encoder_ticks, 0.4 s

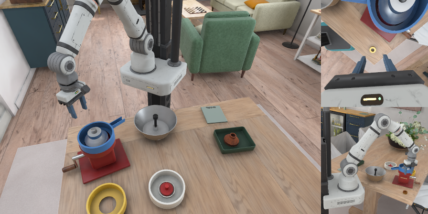R joints -1 28 103 0 49 -92, 583 8 189, 0 0 -100, 100 5 0, 51. Torso joints 484. Base. Camera 972 600 756, -67 -35 -66, -47 88 0
2039,2362,3224,2051,2608,997,51,484,0,0,2048

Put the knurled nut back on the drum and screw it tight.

2069,2458,3277,2054,2461,762,51,484,0,0,2048
